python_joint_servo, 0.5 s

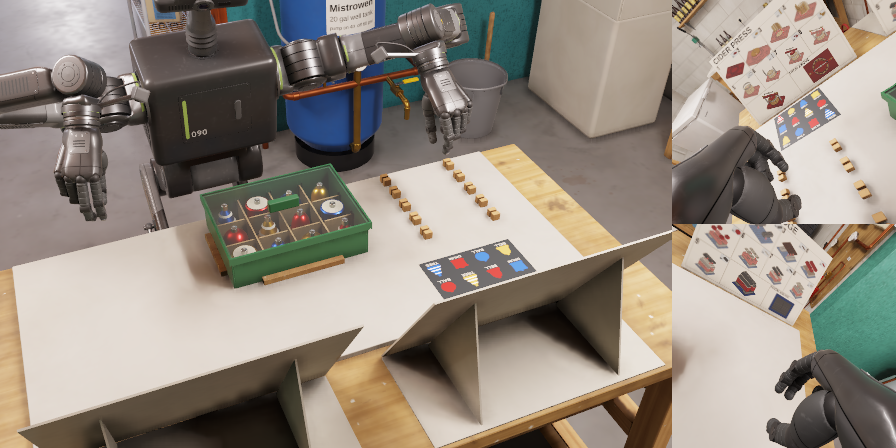R joints 151 67 -103 128 -94 95 -105, 423 -286 1028, 5 -1 -100, 95 -32 5, 29, tips 15 24 124, 23 69 125, 6 69 125, -10 40 66, -21 39 59. L joints 144 75 -101 115 85 -85 44, 474 354 1027, 5 0 -100, -100 -9 -5, 17, tips 15 -24 124, 15 -70 125, 7 -43 74, -10 -40 66, -21 -39 60. Torso joints 159. Base. Camera 1575 -297 1852, -72 28 -63, 37 93 -1
right.servo_j([2.643, 1.171, -1.802, 2.238, -1.636, 1.665, -1.834])
right.gripper.move(0.029)
right.move_thumb(0.015, 0.024, 0.124)
right.move_index(0.023, 0.069, 0.125)
right.move_middle(0.006, 0.069, 0.125)
right.move_ring(-0.010, 0.040, 0.066)
right.move_little(-0.021, 0.039, 0.059)
left.servo_j([2.515, 1.311, -1.756, 2.001, 1.483, -1.477, 0.763])
left.gripper.move(0.017)
left.move_thumb(0.015, -0.024, 0.124)
left.move_index(0.015, -0.070, 0.125)
left.move_middle(0.007, -0.043, 0.074)
left.move_ring(-0.010, -0.040, 0.066)
left.move_little(-0.021, -0.039, 0.060)
torso.move(0.159)
base.move(0.000, 0.000, 0.000)

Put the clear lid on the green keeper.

finish()
